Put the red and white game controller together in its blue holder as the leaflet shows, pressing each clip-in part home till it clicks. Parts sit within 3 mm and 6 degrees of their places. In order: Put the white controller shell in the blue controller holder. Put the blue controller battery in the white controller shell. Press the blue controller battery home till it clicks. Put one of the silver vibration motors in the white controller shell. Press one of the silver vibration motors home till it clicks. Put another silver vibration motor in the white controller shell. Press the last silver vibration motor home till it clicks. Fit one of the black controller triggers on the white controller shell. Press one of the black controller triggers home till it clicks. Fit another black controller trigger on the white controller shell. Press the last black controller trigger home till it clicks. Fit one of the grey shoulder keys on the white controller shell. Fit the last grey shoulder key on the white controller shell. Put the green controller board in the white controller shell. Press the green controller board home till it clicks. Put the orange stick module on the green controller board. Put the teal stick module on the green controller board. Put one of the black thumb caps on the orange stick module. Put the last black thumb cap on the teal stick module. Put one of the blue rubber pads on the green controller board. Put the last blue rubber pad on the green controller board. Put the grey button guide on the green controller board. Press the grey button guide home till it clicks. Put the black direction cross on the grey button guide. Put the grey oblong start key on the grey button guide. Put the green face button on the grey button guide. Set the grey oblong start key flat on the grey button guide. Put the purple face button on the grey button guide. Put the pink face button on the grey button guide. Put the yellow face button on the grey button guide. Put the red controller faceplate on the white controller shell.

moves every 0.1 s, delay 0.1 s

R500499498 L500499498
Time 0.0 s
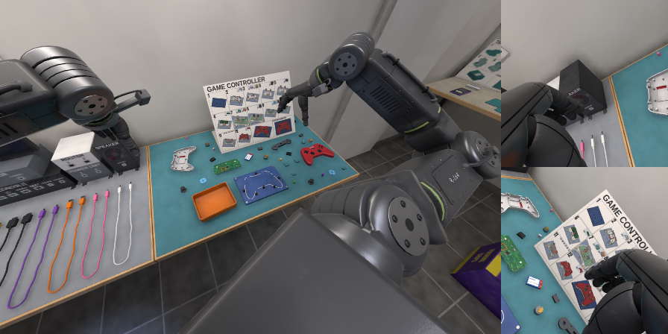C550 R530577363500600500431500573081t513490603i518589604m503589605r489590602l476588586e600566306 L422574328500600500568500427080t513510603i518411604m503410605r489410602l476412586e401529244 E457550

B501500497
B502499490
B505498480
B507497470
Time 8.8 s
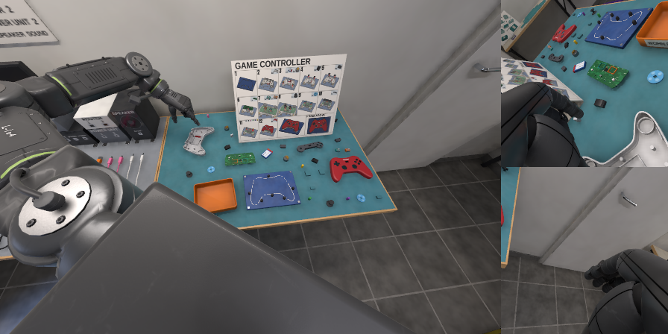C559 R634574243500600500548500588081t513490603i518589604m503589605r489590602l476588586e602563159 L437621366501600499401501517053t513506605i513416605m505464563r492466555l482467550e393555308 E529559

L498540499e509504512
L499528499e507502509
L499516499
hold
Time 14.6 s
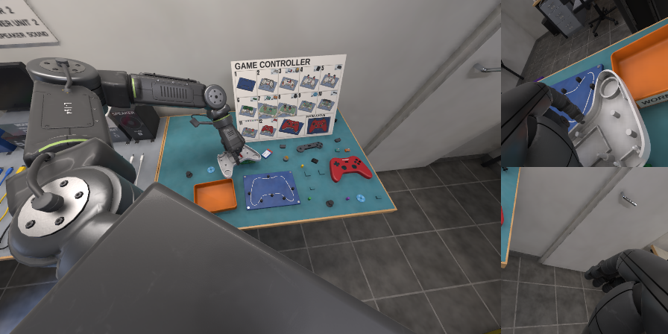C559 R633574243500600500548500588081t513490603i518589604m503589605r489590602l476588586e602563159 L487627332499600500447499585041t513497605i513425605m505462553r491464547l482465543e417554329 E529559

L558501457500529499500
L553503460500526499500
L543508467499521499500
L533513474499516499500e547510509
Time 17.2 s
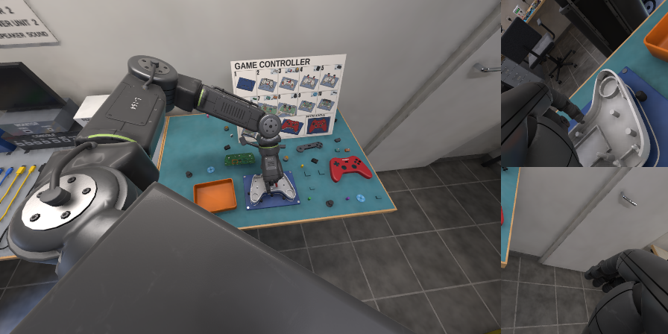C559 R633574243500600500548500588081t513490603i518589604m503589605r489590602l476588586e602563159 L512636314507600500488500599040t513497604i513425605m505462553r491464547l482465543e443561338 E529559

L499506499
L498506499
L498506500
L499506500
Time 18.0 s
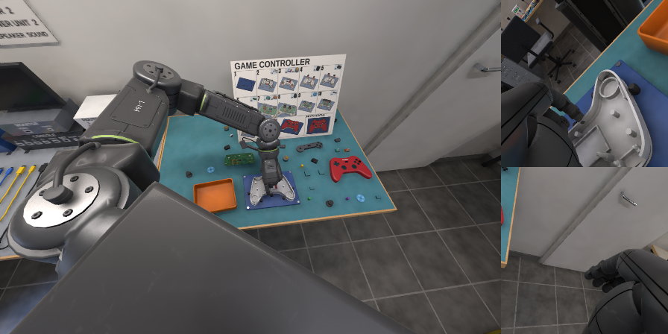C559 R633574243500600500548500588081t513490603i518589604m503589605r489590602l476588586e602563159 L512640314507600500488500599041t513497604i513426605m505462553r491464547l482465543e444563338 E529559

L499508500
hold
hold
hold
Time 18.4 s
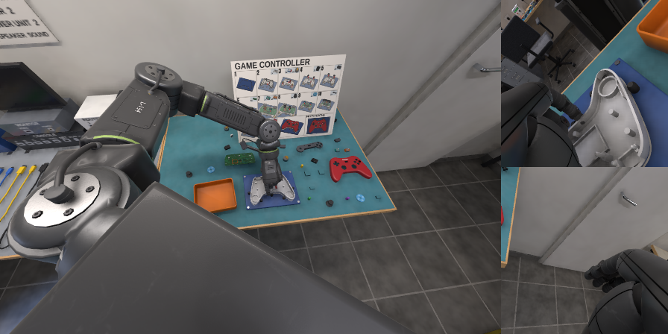C559 R633574243500600500548500588081t513490603i518589604m503589605r489590602l476588586e602563160 L513641314507600500488501599041t512497604i513426605m505462553r491464547l482465543e444564338 E529559

hold
L499500500
hold
L499500500
hold
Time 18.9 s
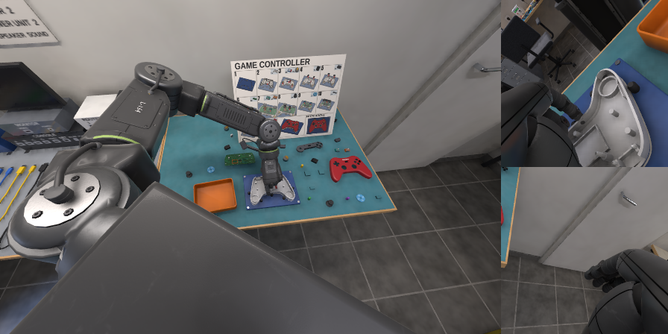C559 R633574243500600500548500588081t513490603i518589604m503589605r489590602l476588586e602563159 L513640314507600500488501599041t513497604i513426605m505462553r491464547l482465543e444564338 E529559

L499499500
hold
L499500500
hold
hold
L499499500
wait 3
L499501500t501484500i500515500
L498504500t500497500i500503500
L498505500t500501500i500499500
L498505500t500502500i500499500
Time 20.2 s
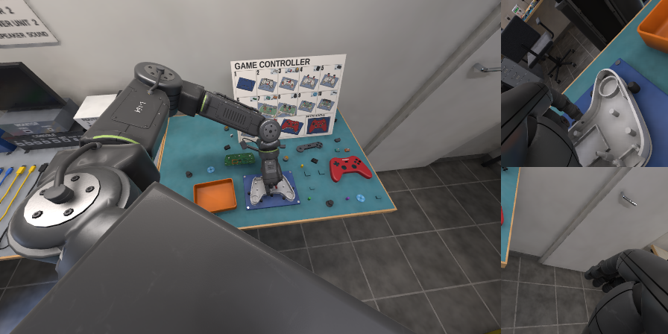C559 R633574243500600500548500588081t513490603i518589604m503589605r489590602l476588586e602563159 L513640314507600500488501599042t513498604i513424605m505462553r491464547l482465543e444564337 E529559

Lt500502500i500499500
Lt500502500i500498500
Lt500507500i500494500m500501503r500501502l500501502
Li500493500m500501506r500501503l500501503
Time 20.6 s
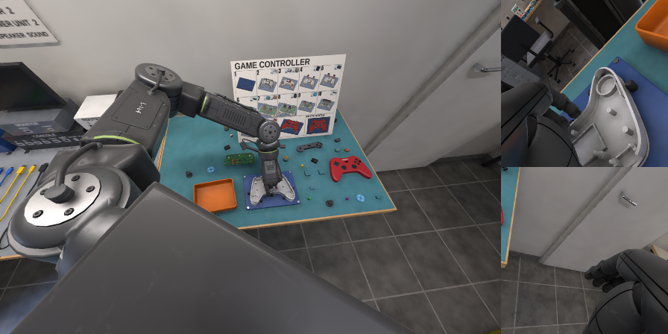C559 R633574243500600500548500588081t513490603i518589604m503589605r489590602l476588586e602563159 L513641314507600500488500599047t512501604i513420605m505463553r491464547l481465543e444564337 E529559

Lt500506500i500494500m500501506r501503504l501502505
Lm500500505r500501505l500500503
Lt501500500m500500504r500500506l501501505
Lt501492502i500508502r500499504l501500503
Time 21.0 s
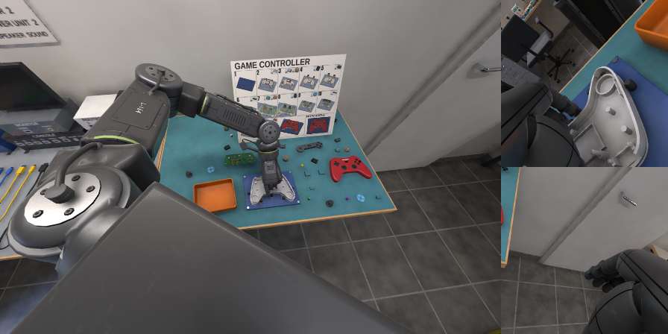C559 R633574243500600500548500588081t513490603i518589604m503589605r489590602l476588586e602563159 L512641314507600500488500599055t512507604i513415605m505464561r491466554l482467549e444565337 E529559

L499499499t501483503i501518503m500500499r500499500l501500500
L499495499t501473502i501527502m500500497r500500497
L498490500
L498481500500499500500t501479500i501520500m500500497r500500498l500500498
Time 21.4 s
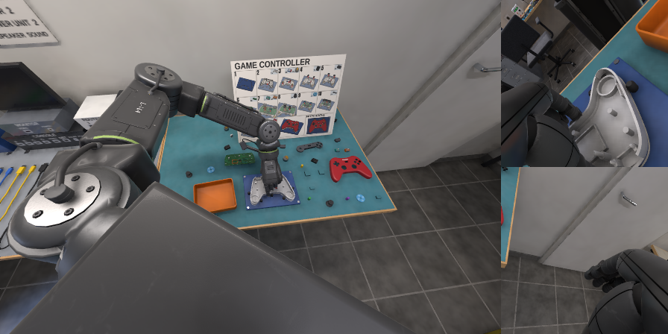C559 R633574243500600500548500588081t513490603i518589604m503589605r489590602l476588586e602563159 L512641314506600500488500599041t512497606i513424607m505464559r492466553l482467548e444564337 E529559

L499471503500495500500r500500498
L499465508500485500500m500500497r500500498l500500498
L499470515500474500500t501487499i500514499r500500498l500500498e475482497
L500482522500463501500t500509498i499490498m500500503r500500504l500501504e472487495
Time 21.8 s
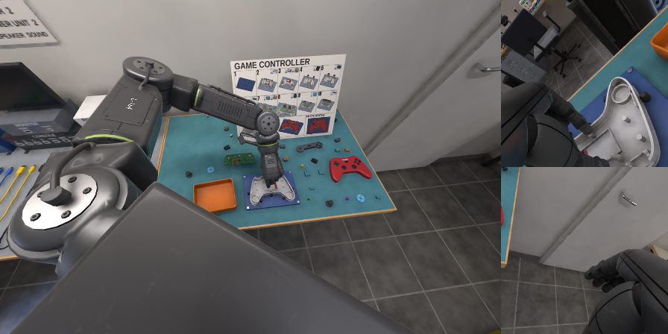C559 R633574243500600500548500588081t513490603i518589604m503589605r489590602l476588586e602563159 L512631316506600502475500597013t513479606i514443607m505464556r492466550l482466546e439560337 E529559

L500491527499456501500t499518498i499482498e473489494
L500496528499452501500t499522499i499478499m500500505
L500498528499450501500t500516499i500485499m500500504
L500499528499450500500r500500501
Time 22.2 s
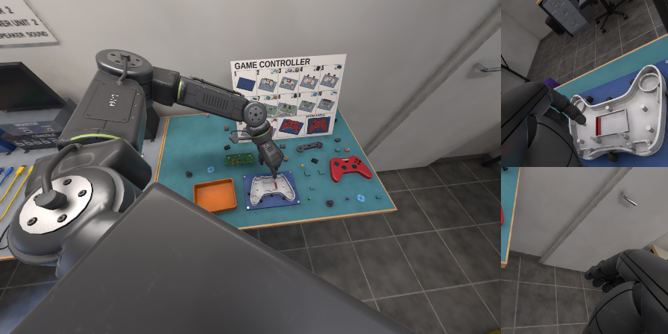C559 R633574243500600500548500588081t513490603i518589604m503589605r489590602l476588586e602563159 L513629325503600503430500571046t513501605i513420606m505464561r492466555l482467550e430556335 E529559

L501501528499450500500e485486495
L501502529499450500500t500501500i500499500e492486497
Re500498499 L501503528499450500500e493491497
Re501500501 L501505528499450499500e492502497
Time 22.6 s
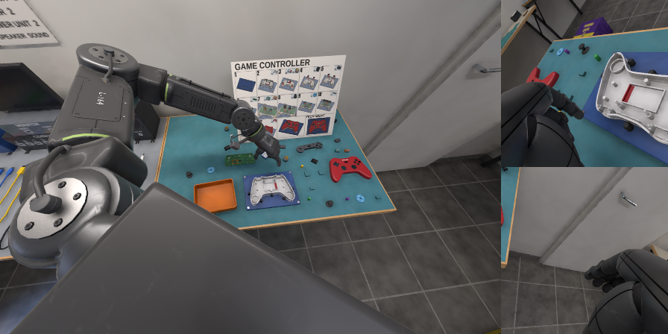C559 R633574243500600500548500588081t513490603i518589604m503589605r489590602l476588586e602563159 L513630335499600503402499521051t513504604i513417605m505464562r492466556l482467550e426553333 E529559

L501505527499450499500
L501505528499450499500
L501507528500451499500
L501508527501454498500
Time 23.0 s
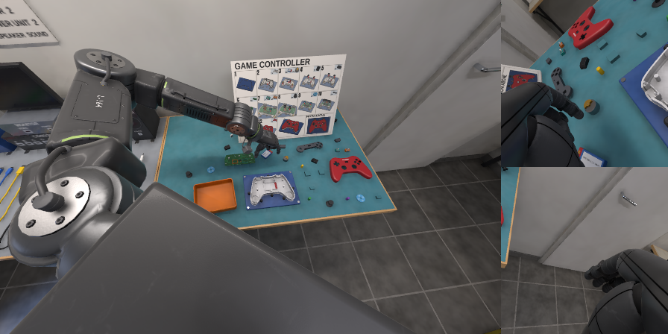C559 R633574243500600500548500588081t513490603i518589604m503589605r489590602l476588586e602563159 L514632344498600499406498466050t513504605i513417605m505464562r492466556l482467550e424557333 E529559

L501510524501459498500
L500513519501467499500
L500515513501475499500
L499516508501485500500
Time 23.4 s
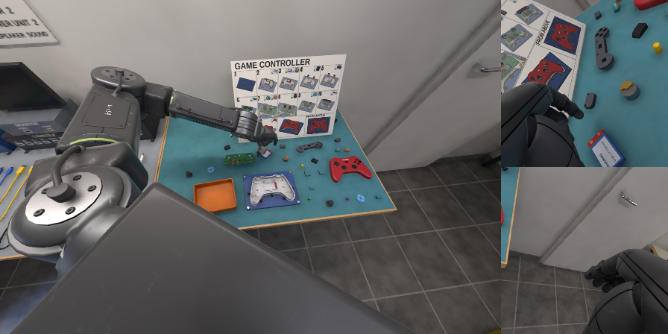C559 R633574243500600500548500588081t513490603i518589604m503589605r489590602l476588586e602563159 L514637351500600499429500430050t513504605i513417605m505464562r492466556l482467550e426565333 E529559

L499513504501492500500
L499508501
hold
hold
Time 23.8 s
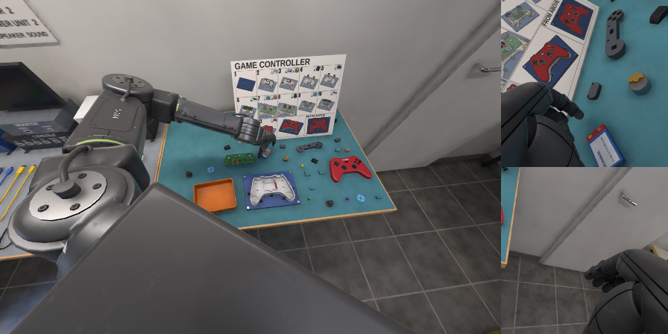C559 R633574243500600500548500588081t513490603i518589604m503589605r489590602l476588586e602563159 L514640352500600500432500426050t513504605i513417605m505464562r492466556l482467550e428567333 E529559

hold
hold
Lt500501500i500499500
Lt500502500i500497500
Lt500505499i500495499
Lt500505499i500495499
Lt500504499
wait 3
Lt500499500i500502500
Lt500494501i500507500
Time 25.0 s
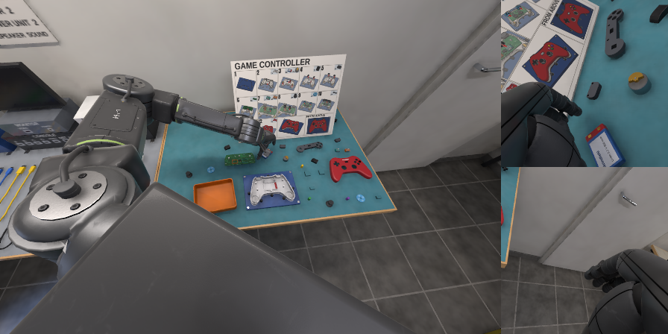C559 R633574243500600500548500588081t513490603i518589604m503589605r489590602l476588586e602563159 L514640352500600500432500427059t513510603i513413604m505464562r492466556l482467550e428567333 E529559

Lt500491499i500512493
Lt500488494i500511490
Lt500491492i500503494
Lt500496494i500501495
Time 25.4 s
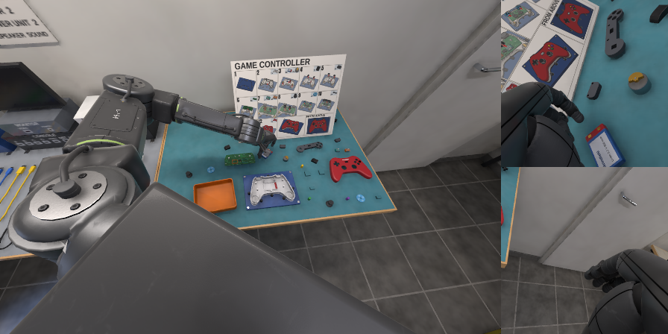C559 R633574243500600500548500588081t513490603i518589604m503589605r489590602l476588586e602563159 L514640352500600500432500427040t513498601i513427598m505464562r492466556l482467550e428567333 E529559

Lt500497497i500501500
Lt500494500i501507498m500500499r500500499l500500499
L499500499t500498498i499500500m500499500r499500500
L499503499t500495499i500505499m500500499r500500499e503500501
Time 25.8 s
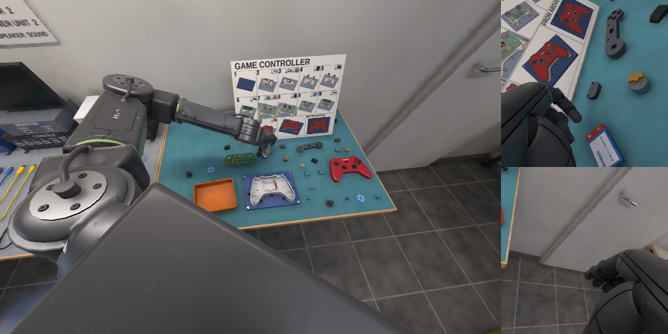C559 R633574243500600500548500588081t513490603i518589604m503589605r489590602l476588586e602563159 L514640352500600500432500427033t513492597i513430596m505464562r492466555l482467550e428567333 E529559

L499507499t500490498i501509498m500500497r500500498l501500498e503501501
L499512499t501488499i502513497e504503501
L499516499t500505499i500494500m500500501r500500501l500500501
L499515499i499489501
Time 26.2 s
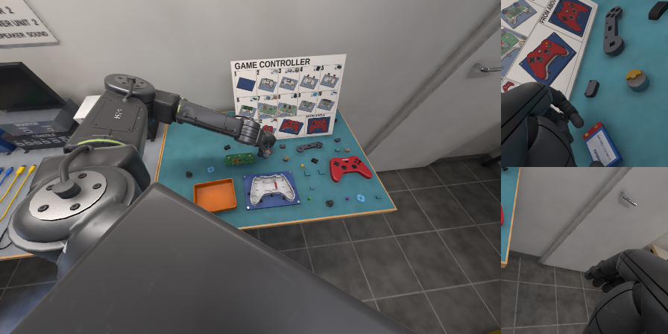C559 R633574243500600500548500588081t513490603i518589604m503589605r489590602l476588586e602563159 L514642352500600500432500426019t513483595i514440594m505464559r492466553l482467548e429568333 E529559

L499511499t499510499
L499506499
L499503499
hold
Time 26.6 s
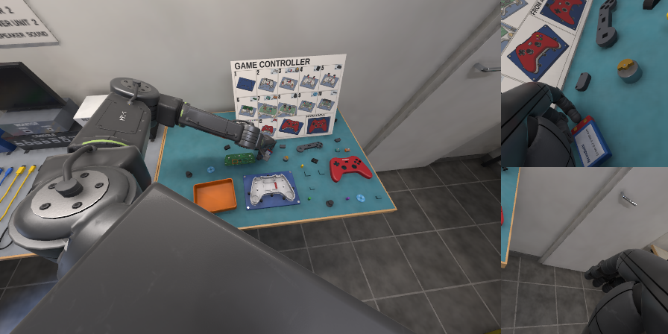C559 R633574243500600500548500588081t513490603i518589604m503589605r489590602l476588586e602563159 L514646352500600500432500427035t513493594i513428595m505464562r492466555l482467550e429570333 E529559

hold
L499501500t500497497i500504496
L499504500t500496497i500505497
L499505500t500496497i500505497
L499504499t500495499i500504500
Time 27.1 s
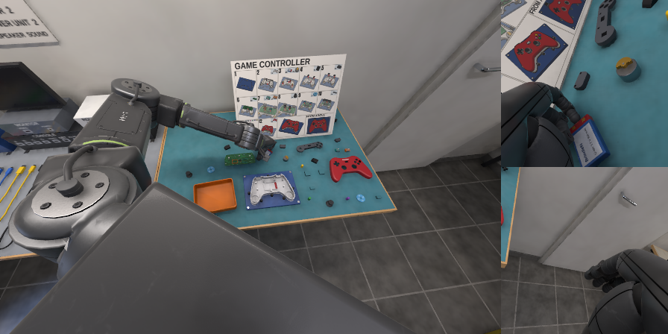C559 R633574243500600500548500588081t513490603i518589604m503589605r489590602l476588586e602563159 L514647352500600500432500427030t513491591i513432592m505464562r492466555l482467550e430570333 E529559

L499503499t501496500i501505500
L499504500t501494500
Lt501498500i500502500
L499503500t501496500i500502500m500500498r500500498l501499498
Lm500500497
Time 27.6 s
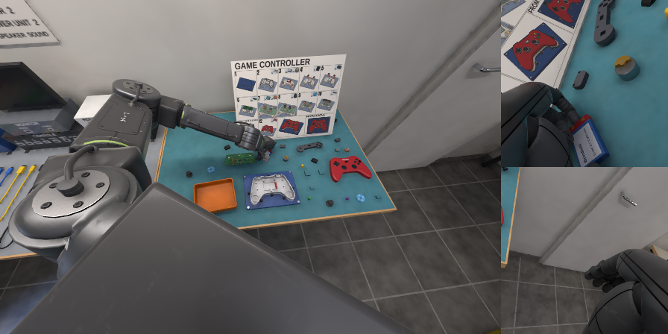C559 R634574243500600500548500588081t513490603i518589604m503589605r489590602l476588586e602563160 L514647352500600500432500427027t512488591i513434591m505464562r492466555l482467550e430570333 E529559

Li501503500r500500497
Lm500500497l500500498
hold
Li500503500m500500498r500499498l500500498
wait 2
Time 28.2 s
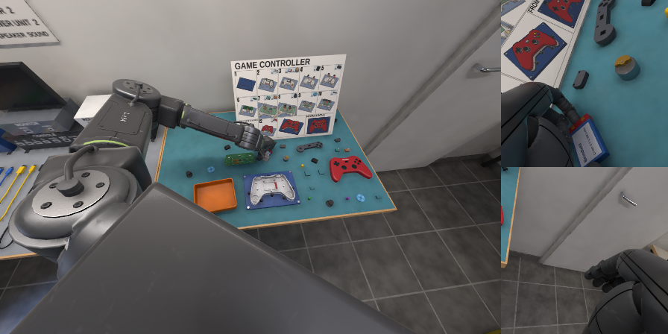C559 R634574243500600500548500588081t513490603i518589604m503589605r489590602l476588586e602563159 L514647352500600500432500427027t513488591i513434591m505463557r492465551l482467546e430570333 E529559

L499500500
L499495499
L499483496500502500500
L500470491500505500500
L500463475500513500500
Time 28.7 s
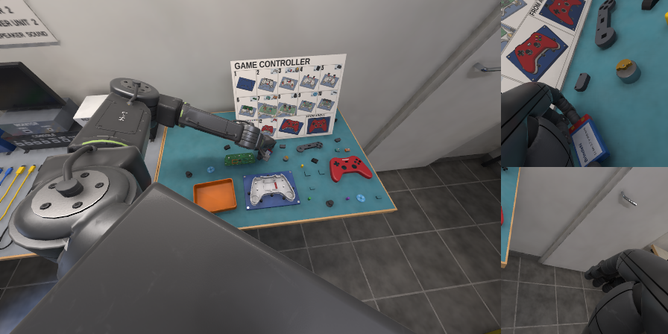C559 R633574243500600500548500588081t513490603i518589604m503589605r489590602l476588586e602563159 L514643351500600500431500428027t513488591i513434591m505463557r492465551l482467546e428568332 E529559

L501464458500522500500
L501473444500529500500e487483498
L502483436500534499500e493486499
L501495436500534500500e498493500
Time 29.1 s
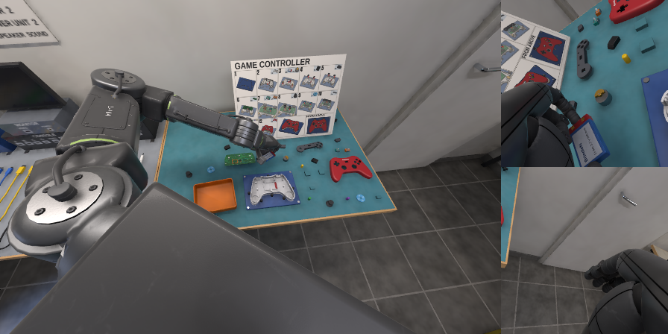C559 R633574243500600500548500588081t513490603i518589604m503589605r489590602l476588586e602563159 L515633335500600501413500450027t513488591i513434591m505463557r492465551l482467546e424563332 E529559

L501504438500533500500e503500501
L501513448499527500500e507506502
L501520459499521500500
L500522473499514500500
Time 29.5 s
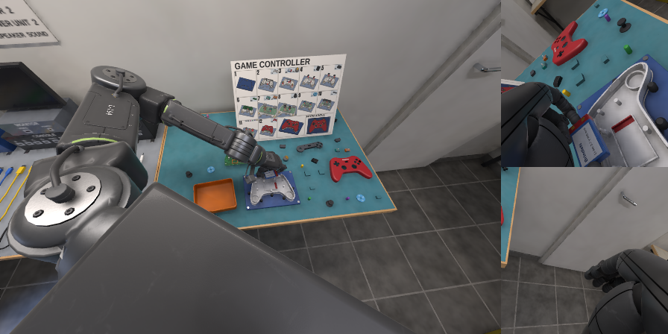C559 R633574243500600500548500588081t513490603i518589604m503589605r489590602l476588586e602563159 L516636318500600501402500480027t513488591i513434591m505463557r492465551l482467546e426564333 E529559

L499519485
L499513493
hold
hold
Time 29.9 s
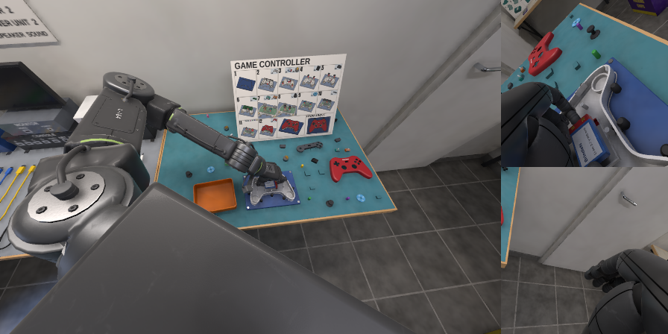C559 R633574243500600500548500588081t513490603i518589604m503589605r489590602l476588586e602563159 L516641314500600501401500487027t513488591i513434591m505463557r492465551l482467546e427567333 E529559

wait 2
L499501499t499497499
L498503499500501500500
L498505500
L499506500
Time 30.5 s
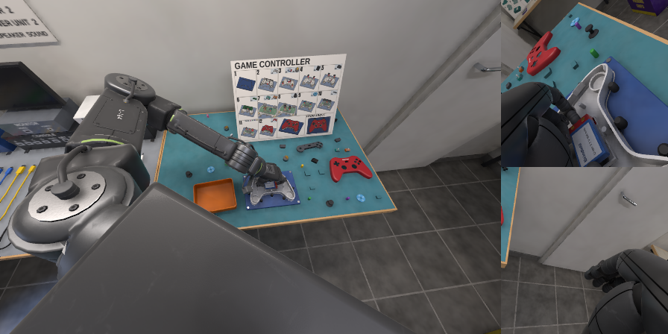C559 R633574243500600500548500588081t513490603i518589604m503589605r489590602l476588586e602563159 L516642314500600500401500487026t512487591i513434592m505463557r492465551l482467546e427567333 E529559

L499506500
L499499500
L499499500
hold
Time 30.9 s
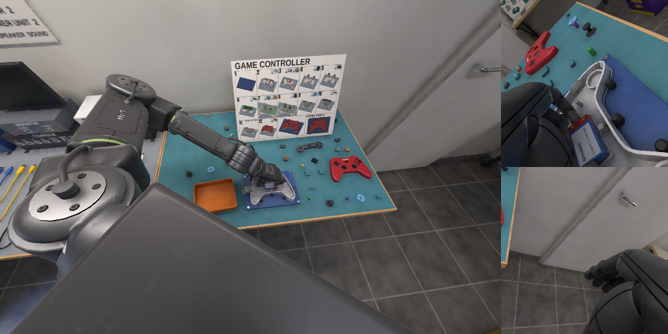C559 R633574243500600500548500588081t513490603i518589604m503589605r489590602l476588586e602563159 L516643314500600501401500488026t512487590i513433592m505463557r492465551l482467546e427568333 E529559

hold
hold
hold
Lt500498500
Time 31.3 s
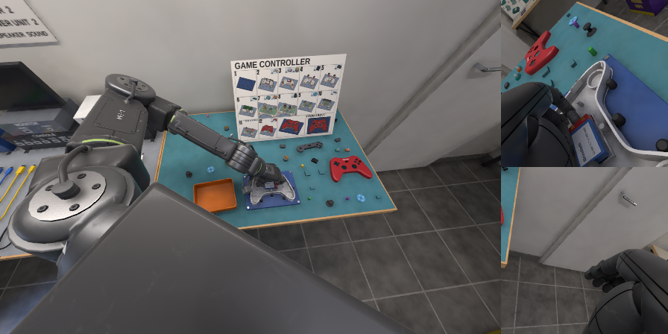C559 R633574243500600500548500588081t513490603i518589604m503589605r489590602l476588586e602563159 L516642314500600500401500488026t512487590i513433592m505463557r492465551l482467546e427568333 E529559

Lt500499500i500501500
L499499499t500501500i500499500
Lt499501500
Lt499502500i500498500
Lt500503501i500498501
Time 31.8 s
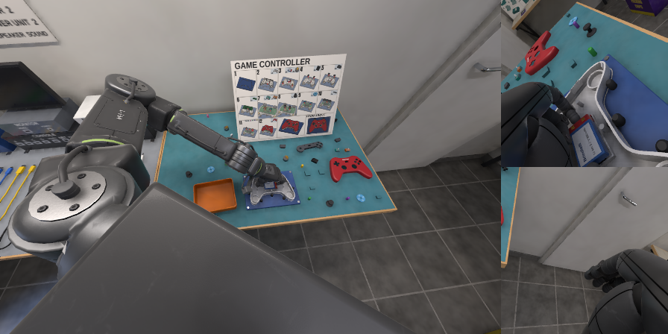C559 R633574243500600500548500588081t513490603i518589604m503589605r489590602l476588586e602563159 L516642314500600500401500488029t512489591i513431592m505463557r492465551l482467546e427568333 E529559

hold
Li500499500m500500502r500500501l500500501
Lm500500503r500500502
Lm500500504r500500503
L499499499m500500503r500500502l500500501
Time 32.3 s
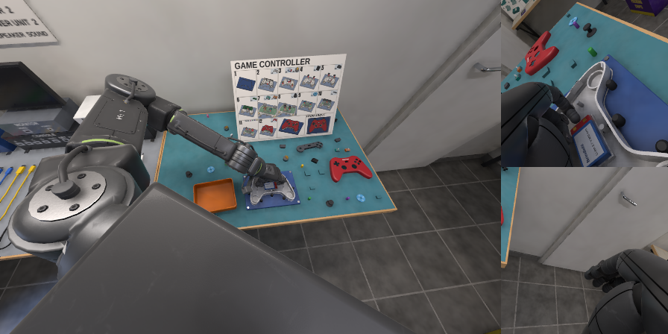C559 R633574243500600500548500588081t513490603i518589604m503589605r489590602l476588586e602563159 L516642314500600500401500488031t512491592i513430592m505464559r492466552l482467547e427568333 E529559

L499497499m500500502r500500502l500500501
L500495500l500500501
L502493500m500500501l500500501
L505493500r500501501l500500501
